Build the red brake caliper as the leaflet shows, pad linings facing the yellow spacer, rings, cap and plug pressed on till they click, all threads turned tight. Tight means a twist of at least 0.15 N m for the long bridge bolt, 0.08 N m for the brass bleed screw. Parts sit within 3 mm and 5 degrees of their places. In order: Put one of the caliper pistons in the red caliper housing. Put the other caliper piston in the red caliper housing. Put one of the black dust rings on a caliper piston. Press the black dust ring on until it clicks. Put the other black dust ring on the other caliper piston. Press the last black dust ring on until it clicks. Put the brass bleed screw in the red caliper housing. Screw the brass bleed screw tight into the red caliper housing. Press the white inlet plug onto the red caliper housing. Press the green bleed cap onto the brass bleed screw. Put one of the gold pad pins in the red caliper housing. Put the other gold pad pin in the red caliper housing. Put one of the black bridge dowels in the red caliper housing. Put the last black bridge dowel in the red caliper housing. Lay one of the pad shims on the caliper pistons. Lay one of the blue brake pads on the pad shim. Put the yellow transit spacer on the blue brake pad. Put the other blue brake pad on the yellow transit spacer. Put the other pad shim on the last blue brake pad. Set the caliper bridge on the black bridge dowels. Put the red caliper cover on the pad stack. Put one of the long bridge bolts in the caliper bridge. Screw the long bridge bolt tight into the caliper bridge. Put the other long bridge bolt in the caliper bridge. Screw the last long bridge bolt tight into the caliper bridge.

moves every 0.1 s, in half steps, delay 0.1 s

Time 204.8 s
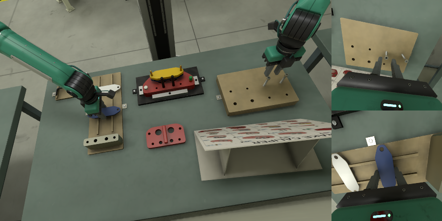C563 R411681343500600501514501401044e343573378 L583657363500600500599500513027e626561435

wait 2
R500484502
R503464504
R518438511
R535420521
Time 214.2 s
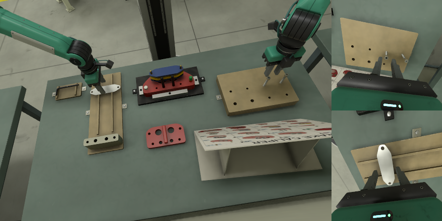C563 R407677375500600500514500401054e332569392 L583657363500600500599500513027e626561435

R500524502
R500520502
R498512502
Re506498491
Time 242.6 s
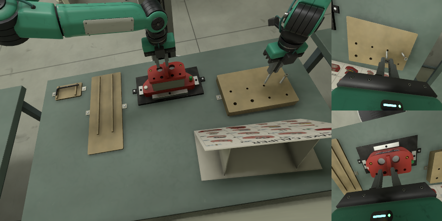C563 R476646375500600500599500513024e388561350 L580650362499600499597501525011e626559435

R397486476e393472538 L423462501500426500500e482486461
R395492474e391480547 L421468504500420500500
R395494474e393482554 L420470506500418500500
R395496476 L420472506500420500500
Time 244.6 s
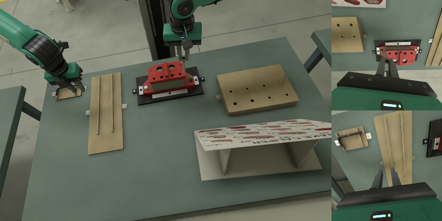C563 R396651354500600500599499513024e326556401 L498628365500600501400500499011e586557391

L424496507498420500500
L425500505500420500500e431506471
L425506505500422500500
L434514505500432500500
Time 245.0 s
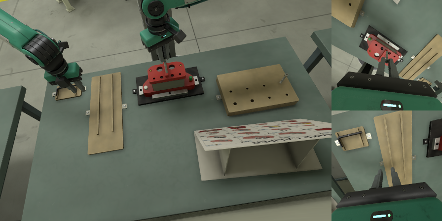C563 R396651354500600500599500513024e326556401 L481628366500600501418501443011e571559384

L446520507500442502500
L468522504498462502500
L487520505498482500500
L496512503500494500500
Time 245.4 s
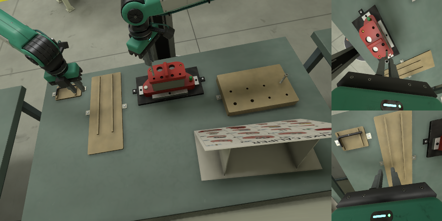C563 R396651354501600500599499513024e326557401 L470632366500600500449500414011e561563381

L500502502
hold
hold
hold
hold
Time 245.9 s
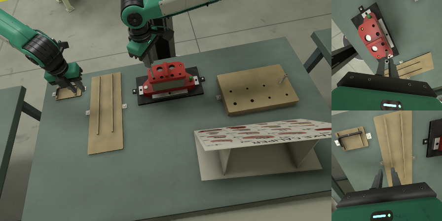C563 R396651354500600500599500513024e326557401 L469634366500600501451500413011e560564381

R505498503 L505498503
hold
hold
hold
hold
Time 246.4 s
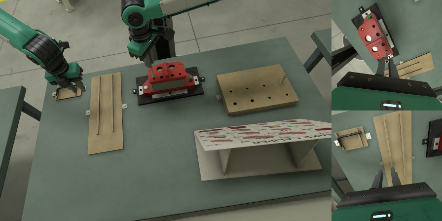C563 R396651354500600500599500513024e326557401 L469634366500600501451500413011e560564381

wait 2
L501502506498498500500
L502506508
L502508508498500498500
L501510506
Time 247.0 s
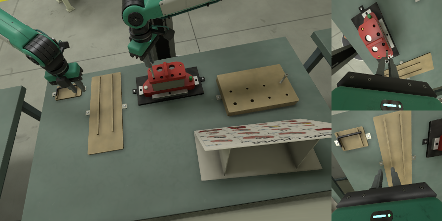C563 R396651354500600500599500513024e326557401 L470635367500600500452500413011e560564381

L501510504498500500500
L503512504
L503518504
L503526504
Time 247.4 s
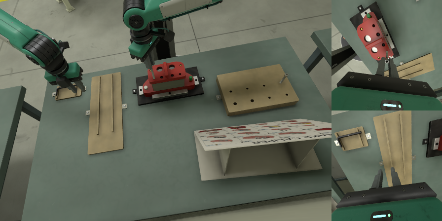C563 R396651354500600500599500513024e326557401 L470638367500600499451499413011e560565381

L500536502
L500542502
L501546504
L503544504
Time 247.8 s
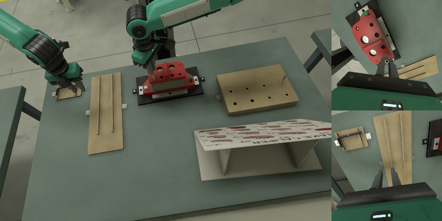C563 R396651354500600500599500513024e326557401 L469646367500600499451499413011e559570382

L503538504
L503528504
L501518504
L501510504
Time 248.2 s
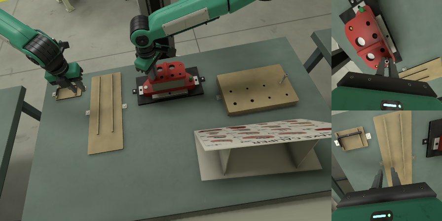C563 R396651354500600500599500513024e326557401 L470654367500600498451498413011e559575382

L503504504
hold
hold
L504504507502522500500
R503496504 L504504507502546498500
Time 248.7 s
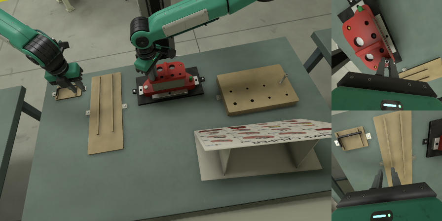C563 R396651354500600500599499513024e326557401 L469655367500600498451498413011e558576382

L504504507500576498500e493482495
L503504505502600498500e491476494
L503502505502610498500
L503502505500612498500
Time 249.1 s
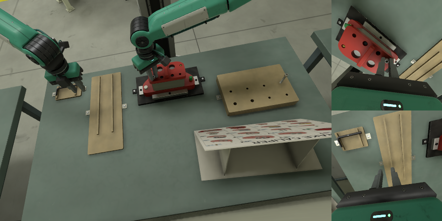C563 R397651354500600500599500513024e326556401 L469655367500600498409499458011e557571381

L503502505500612498500
L503502505499614496500
L503502505499614496500
L501502506502612498500
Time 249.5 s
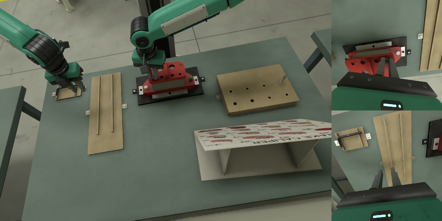C563 R397651354500600500599500513024e326556401 L470655367500600497408501539011e556567380

L501502506502614498500
L501502506500612498500
L501502506500614498500e489480496
L501502506502614498500
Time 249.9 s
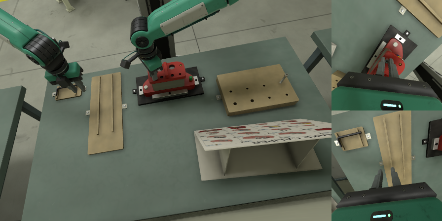C563 R397651354500600500599500513024e326556401 L470655367500600498457502590011e555565380

L501502506501614496500
L501502506500614498500
L501500506500614498500
L502500508502614498500
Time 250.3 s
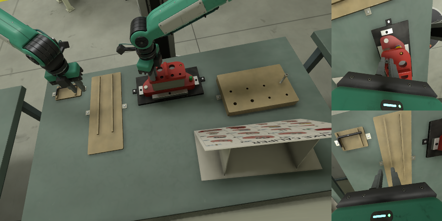C563 R396651354500600500599500513024e326556401 L470655367500600498539502592011e553561379

L502500508502612498500
L502500508502612498500
L502500508502612498500
L502500508502614498500
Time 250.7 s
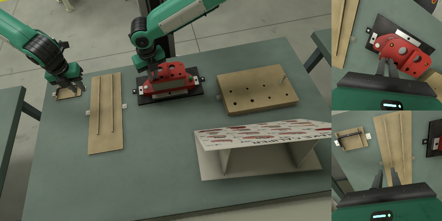C563 R396651354500600500599499513024e326556401 L470655367500600497594501534011e553559379

L502500508502614498500
L502500508501614496500e489490498
L502500508499612496500e489490498
L502500508500610498500e489492498
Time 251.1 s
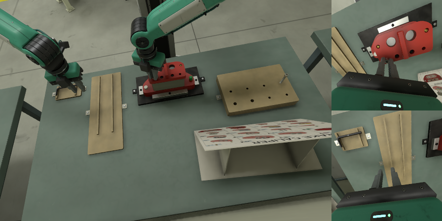C563 R397651354500600500599500513024e326556401 L469655367499600498588500453011e552557379

L502500508502588498500e494500499
L502500508502562498500e494502499
L502500508500532498500
hold
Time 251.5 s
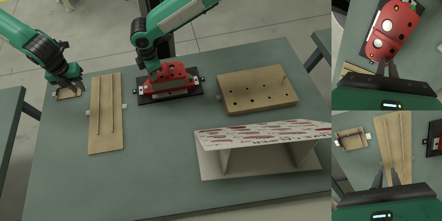C563 R397651354500600500599500513024e326556401 L469655367499600498539499408011e551556379

L502500508502502500500
L502500508502502500500
hold
L502500508502500500511
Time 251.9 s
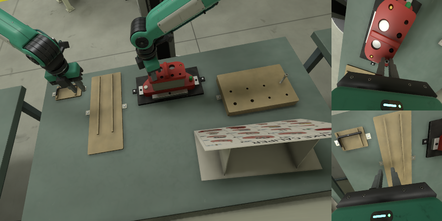C563 R397651354500600500599500513024e326556401 L469655367500600498537498407011e551556379

hold
hold
L502498502
L502498500500494500500
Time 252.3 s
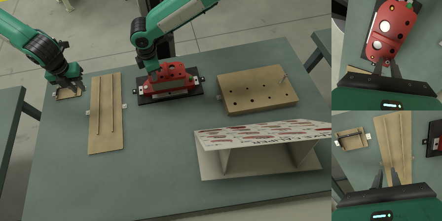C563 R397651354500600500599500513024e326556401 L469655368500600499537499407022e551556379

L502498502500464500500
L502498502500432502500
L500496502498408502500
L501496504498396502500
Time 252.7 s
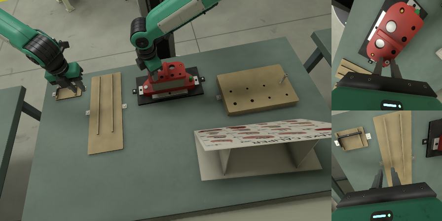C563 R397651354500600500599499513024e326556401 L470655367500600499566499425022e551557379

L501498504500390502500e500506500
L500498502500388502500
L500498502500386502500
L503498504500388502500
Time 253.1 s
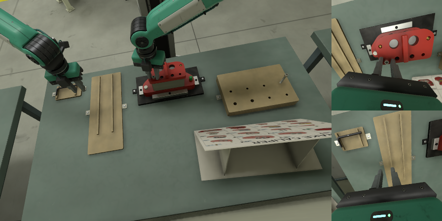C563 R397651354500600500599500513024e326556401 L469655367500600498600500499022e552558379

L502498502500390502500
L502498502500388502500e504508501
L502498502498388502500
L500498502498388502500
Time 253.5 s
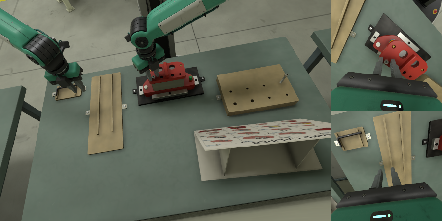C563 R397651354500600500599500513024e326556401 L470655367500600499576501565022e553560379

L501498504500388502500
L503498504500390502500e504510501
L502498502500390502500
L500496502500390502500
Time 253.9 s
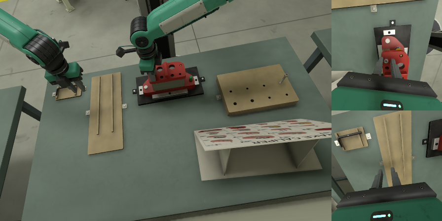C563 R397651354500600500599500513024e326556401 L470655367500600498502502600022e554562380

L501496504500388502500
L501498504500390500500
L502498502498388500500e502510502
L502498502498390502500
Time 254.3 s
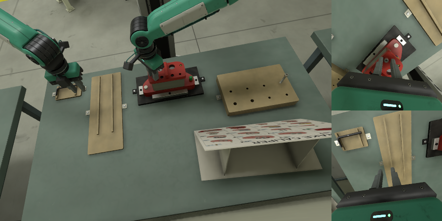C563 R397651354500600500599499513024e326556401 L470654367500600499427501568022e555566380

L501500504500390502500
L501500504500388502500
L502498502500388502500e505516503
L502498502500390502500
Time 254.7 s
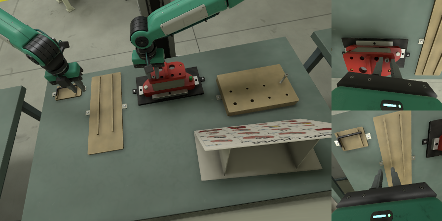C563 R397651354500600500599500513024e326556401 L470654367500600499400500492022e557569381

L500496502500400500500
L501496504500416500500
L501498504500450500500
L503500504500482500500
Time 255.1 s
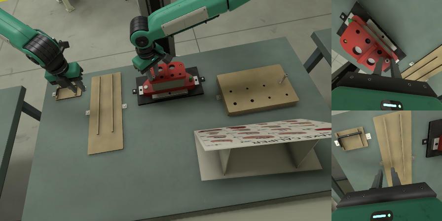C563 R397651354500600500599499513024e326556401 L469654367500600499432499427022e558572382

hold
L500498502
L500498502498500500478
hold
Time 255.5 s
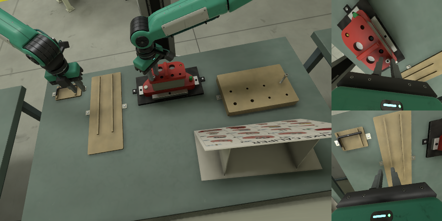C563 R397651354500600500599500513024e326556401 L469654367500600499438499422022e558573382

hold
hold
L503498505502506500500
L503498505502536500500
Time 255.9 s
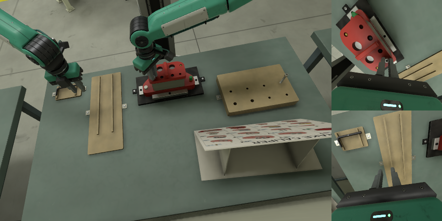C563 R396651354500600500599499513024e326556401 L469654367500600498438498422010e558573382

L503498505500570498500
L503498505500594498500
L503498505500606498500e489478494
L503498504500612498500
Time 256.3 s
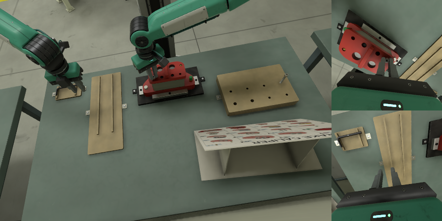C563 R397651354500600500599500513024e326556401 L469654367500600498410499456010e557571381

L503498504500612498500
L503498504500614498500
L501498504499614496500
L501498504499612496500
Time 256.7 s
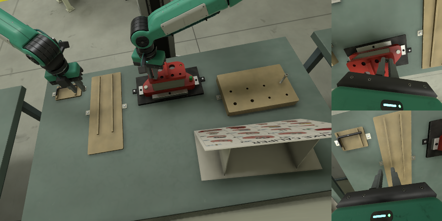C563 R397651354500600500599500513024e326556401 L470654367500600498407500537010e556567381

L501498504500612498500
L499498504500612500500
L499498504500612498500e487484496
L499498506500612498500
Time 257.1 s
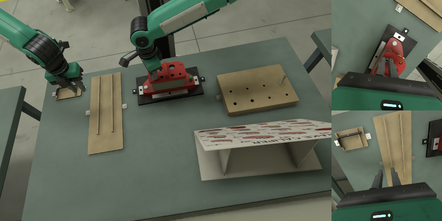C563 R397651354500600500599500513024e326556401 L470654367500600498466502594010e555564380

L499498506500610498500
L499498506502610498500
L499498506502612498500
L500498508502614500500
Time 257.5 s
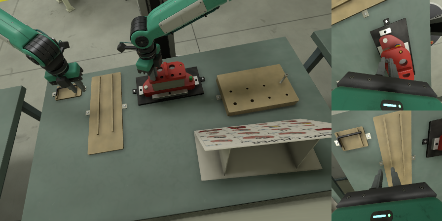C563 R397651354500600500599500513024e326556401 L470654367500600498555502584011e553560379

L500498508502612500500
L500498508502612498500
L500498508502610498500
L500498508502612498500e489492498
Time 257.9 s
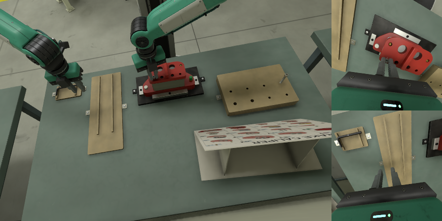C563 R396651354500600500599500513024e326556401 L470655367500600498597501525010e553559379

L500498508500612498500e489492498
L502498510500612498500e489492498
L502498508502608498500
L502498508501600496500
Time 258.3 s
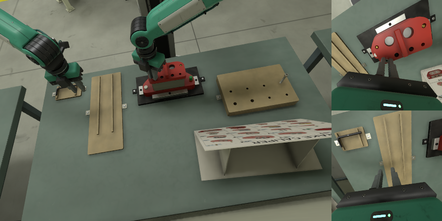C563 R396651354500600500599499513024e326556401 L469655367499600498577499436010e551556379

L502498508500586498500
L504498507500552498500
hold
L504498507
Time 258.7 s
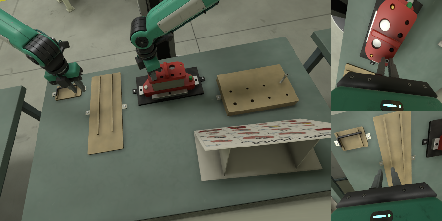C563 R396651354500600500599499513024e326556401 L469655367499600498538498407010e551556379

hold
L504498507502500500511
hold
hold
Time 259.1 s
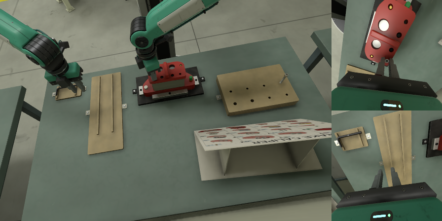C563 R396651354500600500599499513024e326556401 L469655367499600498536499407021e551556379

hold
L500498500500494500500
L500498502500464500500
L501498504500430500500
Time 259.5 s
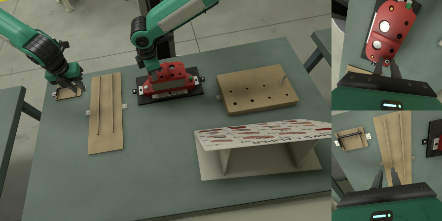C563 R397651354500600500599499513024e326556401 L470655367500600499541499409021e551556379

L503498504500406502500
L502498502498394502500
L500500502498388502500e500508500
L500500502500388502500
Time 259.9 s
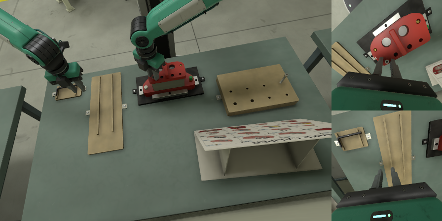C563 R397651354500600500599500513024e326556401 L470654367500600498586499449021e552557379

L501498504500390502500
L503498504500388502500e500504500
L502498502500388502500
L502498502500390502500
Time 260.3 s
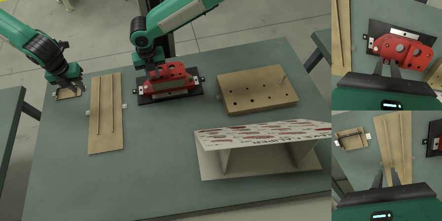C563 R397651354500600500599500513024e326557401 L470655367500600498592501539021e552559379

L502498502500390502500
L500498502498388502500
L500498502498388502500
L503498504500390502500
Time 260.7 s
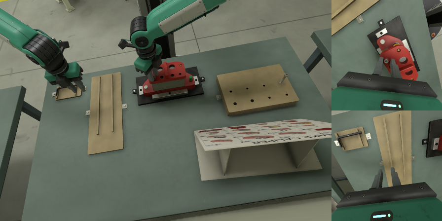C563 R397651354500600500599500513024e326557401 L469654367500600498542502591021e553561379

L503498504500388502500
L500498502500388502500e498508500
L501500504500390502500
L501500504498388500500
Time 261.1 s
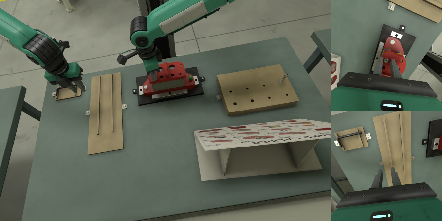C563 R397651354500600500599500513024e326556401 L470654367500600499452501588021e555564380

L503500504498388500500
L500498502500388502500
L500498502500388502500
L502498502500388502500
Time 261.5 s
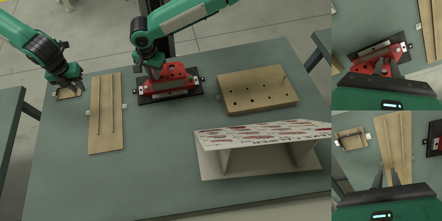C563 R397651354500600500599500513024e326556401 L469655367500600499406501533021e556567380

L502498502498388502500e505514503
L501498504498390502500
L501498504500402502500
L502500502500416500500
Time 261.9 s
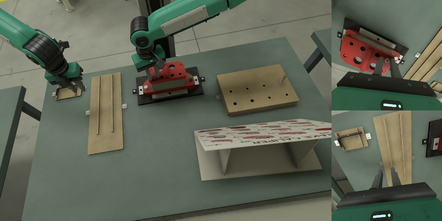C563 R397651354500600500599500513024e326556401 L469655367500600498417499445021e557571381

L502500502500448500500
hold
hold
hold
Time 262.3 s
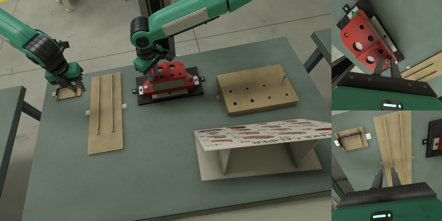C563 R397651354500600500599500513024e326556401 L470655367500600499438499422021e558573382

L500498502500500500478
hold
hold
L503498505
